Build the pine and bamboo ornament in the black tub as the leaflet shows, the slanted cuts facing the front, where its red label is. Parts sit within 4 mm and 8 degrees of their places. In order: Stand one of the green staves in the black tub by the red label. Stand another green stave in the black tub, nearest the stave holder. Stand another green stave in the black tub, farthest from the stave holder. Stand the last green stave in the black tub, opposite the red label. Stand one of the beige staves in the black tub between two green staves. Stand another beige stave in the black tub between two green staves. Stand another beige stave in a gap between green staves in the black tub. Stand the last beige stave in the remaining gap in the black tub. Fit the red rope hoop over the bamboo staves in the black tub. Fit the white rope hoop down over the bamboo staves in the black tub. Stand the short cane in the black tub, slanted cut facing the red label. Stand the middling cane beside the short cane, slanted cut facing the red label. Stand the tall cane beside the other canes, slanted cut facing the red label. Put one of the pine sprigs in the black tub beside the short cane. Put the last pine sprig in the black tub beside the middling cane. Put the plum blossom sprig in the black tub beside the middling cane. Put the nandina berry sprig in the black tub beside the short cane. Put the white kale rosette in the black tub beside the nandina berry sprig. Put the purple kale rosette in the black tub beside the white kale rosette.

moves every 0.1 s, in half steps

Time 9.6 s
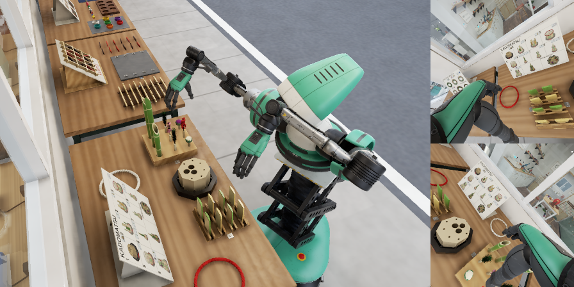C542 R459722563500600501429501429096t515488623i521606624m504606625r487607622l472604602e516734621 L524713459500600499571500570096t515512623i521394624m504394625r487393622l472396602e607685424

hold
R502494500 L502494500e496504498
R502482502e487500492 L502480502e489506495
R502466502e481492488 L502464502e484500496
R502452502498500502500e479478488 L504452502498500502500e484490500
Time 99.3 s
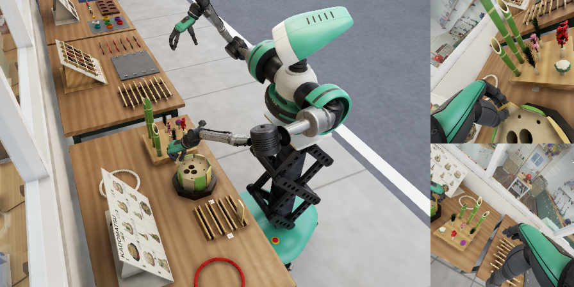C542 R459690637500600501409501458096t515488623i521606624m504606625r487607622l472604602e524709669 L455774525499600501593501464004t515463624i523444625m506444626r490457556l478459551e539692467

L502530500
L500528500
L500522500
L500512500
hold
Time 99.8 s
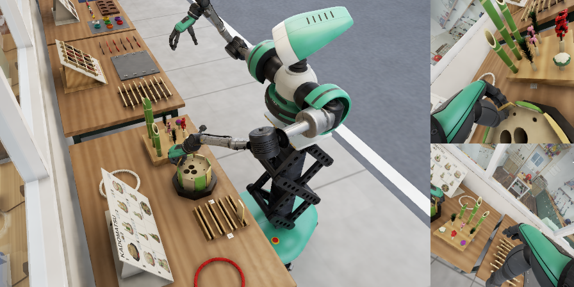C542 R459691638500600501409501458096t515488623i521606624m504606625r487607622l472604602e524709669 L455780525499600501593502464004t515463624i523444625m506444626r490457556l478459551e539696468

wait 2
Lt500487496i499506498m500507497
Lt500496499i500502499m500502499
Lt500501500i500499500m500499500
Lt500501500i500499500
Lt500501500i500498500m500498500
Lt500502500i500497500m500498500
Lt500505500i500495500m500494500r500501501l500501501
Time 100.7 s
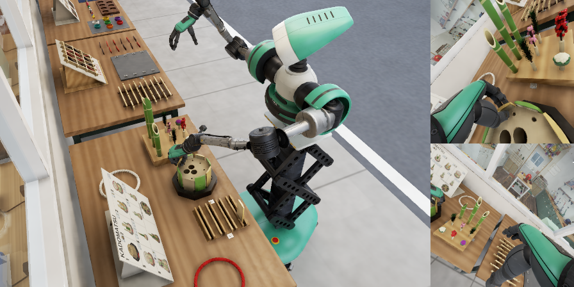C542 R459691638500600501409501458096t515488623i521606624m504606625r487607622l472604602e524709669 L455780525498600501593502464009t514465625i524441625m506442626r490457556l478459551e539696468

Lt501506500m500495500r500501502
Lr500502506l500501504
Lr500501504
Lr500503504l501501506
Lr500502503
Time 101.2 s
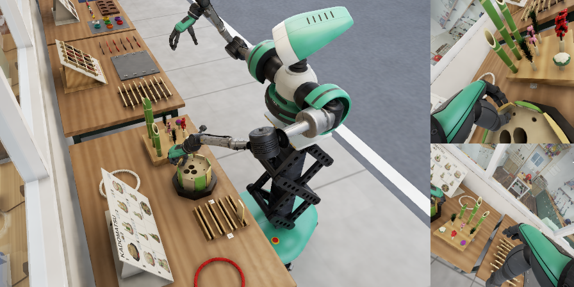C542 R459691638500600501409501458096t515488623i521606624m504606625r487607622l472604602e524709669 L455780525498600501593502464018t515470625i524437626m506437626r490460561l478460556e539696468

Lr500501503l501501504
hold
Lt500500499r500499501
L500496500t500502500i500497500m500498500r500499501
L500478500t500503500i500495500m500496500r500499501
L504458496500502500500i500496500
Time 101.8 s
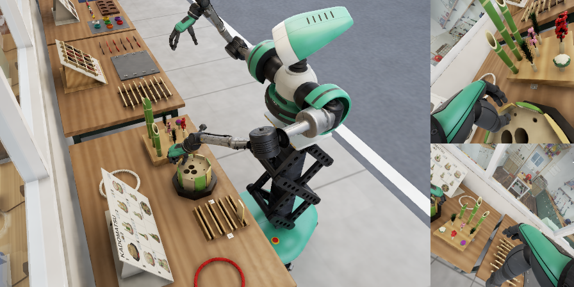C542 R459691638500600501409501458096t515488623i521606624m504606625r487607622l472604602e524709669 L455778525498600501593502464022t515472624i524435625m506435626r490460565l479461560e539695467

L520446482500518500500r500500501
L540448466500538500500
L556464452500554500500
L563484445500564500500
L571498438500570500500e564556437
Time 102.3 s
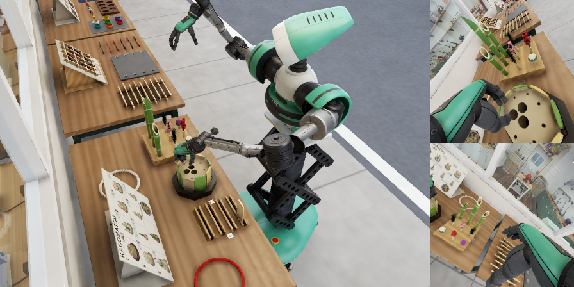C542 R459690637500600501409501458096t515488623i521606624m504606625r487607622l472604602e524709669 L467768515498600501572502430026t515473624i524433626m506433626r490460566l479461560e548693454

L578500432500576500500
L583500427500582500500
L583498429500584498500
L583498429500582498500
L583500429500582498500e526504485
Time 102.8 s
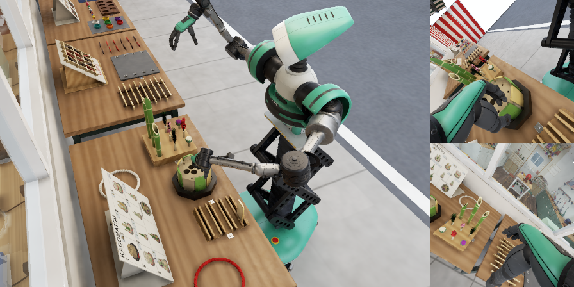C542 R459691638500600501409501458096t515488623i521606624m504606625r487607622l472604602e524709669 L488768497498600501509501400026t515473624i524433626m506433626r490460566l479461560e562703444

L585502429498582500500e517498488
L583500429498584500500e517494490
L585500429498584498500e517494490
L585498427498582498500e519490488
L585500427498582498500e520482486
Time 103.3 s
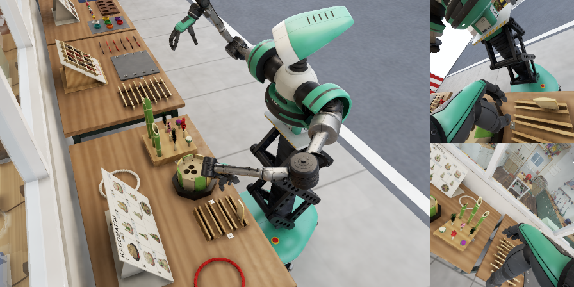C542 R459691638500600501409501458096t515488623i521606624m504606625r487607622l472604602e524709669 L509767479498600501441500419026t515473624i524433626m506433626r490460566l479461560e569702440

L583500427498582500500e524478485
L573512438498572498500
L558528452498556498500
L536536470498536498500
L516534486
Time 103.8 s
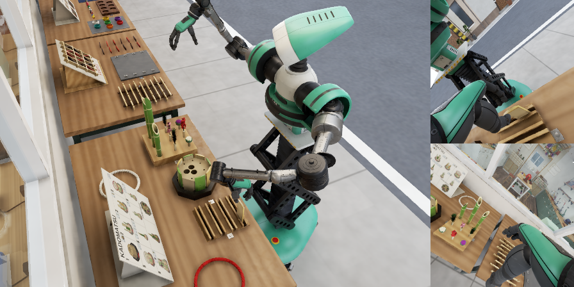C542 R459690638500600501409501458096t515488623i521606624m504606625r487607622l472604602e524709669 L523773467499600502410500457026t515473624i524433626m506433626r490460566l479461560e575700437

L504524496
hold
hold
hold
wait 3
L500514500498500500500
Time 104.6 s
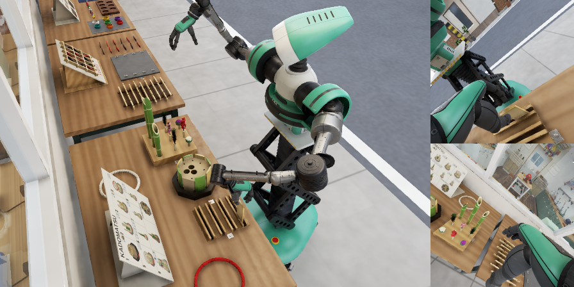C542 R459691638500600501409501458096t515488623i521606624m504606625r487607622l472604602e524709669 L523775466499600501410500457026t515473624i524433626m506433626r490460566l479461560e574701437

L500526502496500500500
L500530502
L500524500
hold
L500504500
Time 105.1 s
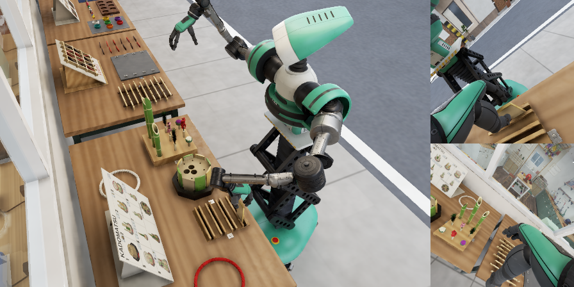C542 R459691638500600501409501458096t515488623i521606624m504606625r487607622l472604602e524709669 L523781466500600499410500457026t515473624i524433626m506433626r490460566l479461560e573704438

L500500500
hold
Lt500497500i500503500m500504500
Lt500495500i500505500m500506500
Lt500495500i500506500m500506500
Lt500496500i500506500m500506499
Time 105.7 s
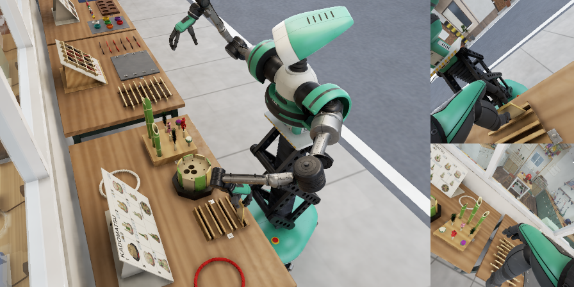C542 R459691638500600501409501458096t515488623i521606624m504606625r487607622l472604602e524709669 L523781466500600499410499457015t515469624i524438626m506439626r490460566l479461560e573704438

Lt500496500i500506500m500506500
Lt500496500i500506500m500505500
Lt500496500i500506500m500505500
Li500506500
Lt500496499i499502499m500502499
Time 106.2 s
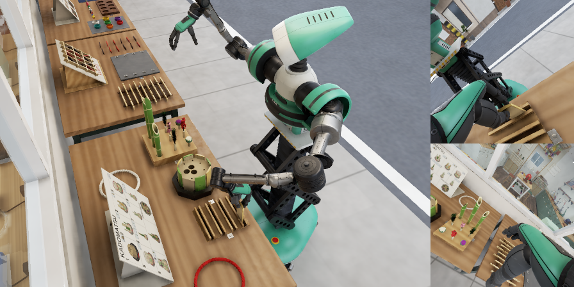C542 R459691638500600501409501458096t515488623i521606624m504606625r487607622l472604602e524709669 L523781466500600499410499457006t515466625i524445626m506445626r490460566l479461560e573704438

Lt501489496i499504497m500504497r500499498l500499498
Lt502483494i498506497m500507496r500500497l501500497
Lt502483494i498508497m500508496r500500497l501500497
Li498509497r500500497l501500497
Lr500500497
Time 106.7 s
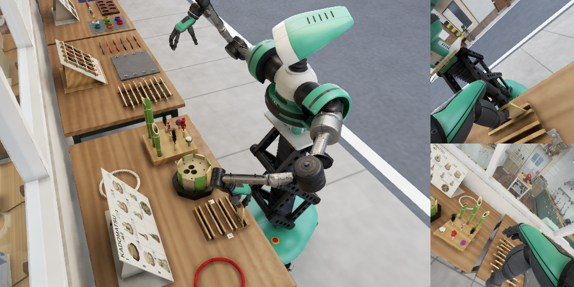C542 R459691638500600501409501458096t515488623i521606624m504606625r487607622l472604602e524709669 L523781466500600499410499457004t515464624i524445626m507445625r490460562l479461556e573704438

Lr500500497l500500498
Lr500500497l500500498
hold
L500496500r500499498l500499498
L500482500
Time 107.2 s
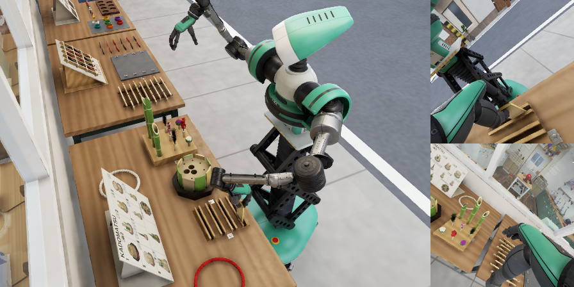C542 R459691638500600501409501458096t515488623i521606624m504606625r487607622l472604602e524709669 L523780466500600499410499457004t515464624i524446626m507445625r491460558l479460553e573704438

L500462500e500480496
L500440500r499499498l500499499
L500422500
L502408500
L502404500t502483494r500498499l500499499
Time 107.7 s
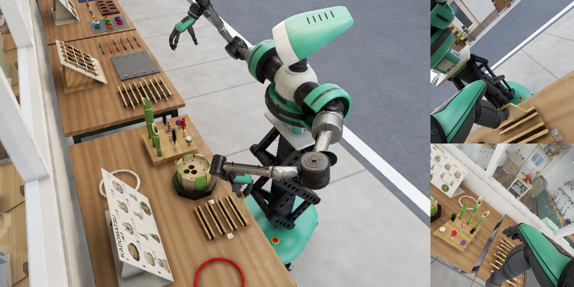C542 R459691638500600501409501458096t515488623i521606624m504606625r487607622l472604602e524709669 L523762467499600499410499457004t515464624i524446626m507445625r490458556l478459551e575697436

L500414500e504466496
L500428500
L500450500
L500468500
L500486500
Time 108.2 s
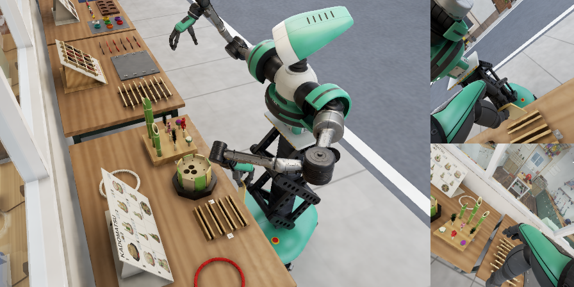C542 R459691638500600501409501458096t515488623i521606624m504606625r487607622l472604602e524709669 L523748467499600499410499457004t515464624i524446626m507445625r490457556l478458551e577691436

hold
hold
L492500503500486498500
L483500508500468498500
L472500513500448500500
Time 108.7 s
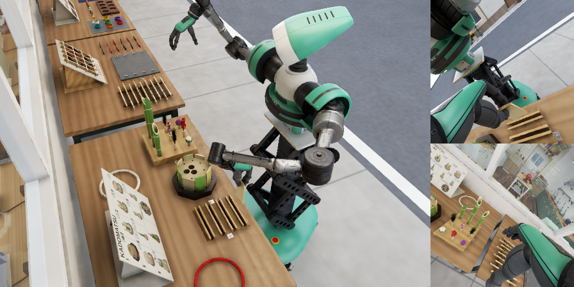C542 R459690638500600501409501458096t515488623i521606624m504606625r487607622l472604602e524709669 L522748467500600499415500448004t515464624i524446626m507445625r490457556l478458551e576692436

L464500518500432500500e504500498
L458500519500422500500e508498497
L455498521500418500500e513500495
L456500519502418502500e521504492
L456500519502418502500e527502491
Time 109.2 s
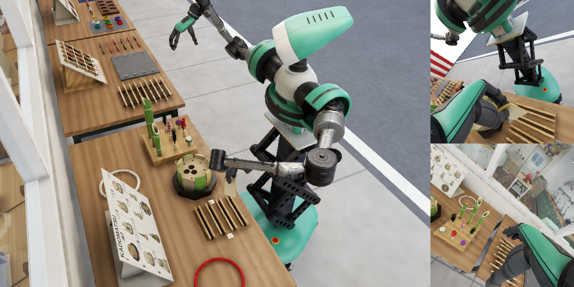C542 R459691638500600501409501458096t515488623i521606624m504606625r487607622l472604602e524709669 L510748473501600499471500404004t515464624i524446626m507445625r490457556l478458551e579692435

L455500521502416502500e529500491
L455498521500416500500e531498491
L457500521500416502500e531496491
L458500519500416502500e527492493
L455500521502418502500e523488495
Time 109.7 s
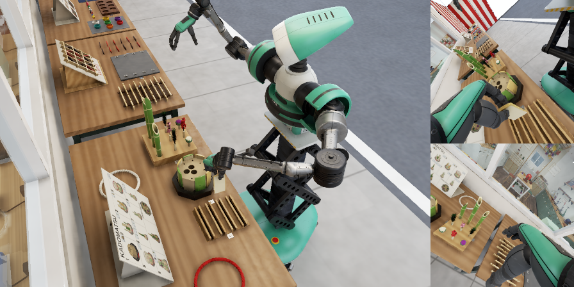C542 R459691638500600501409501458096t515488623i521606624m504606625r487607622l472604602e524709669 L499749478502600499543499410004t516464624i524446626m507445625r490457556l478458551e585691433

L455498521502418502500
L455500521500416502500
L455500521500416502500
L457500523500418502500
L457500523500418502500
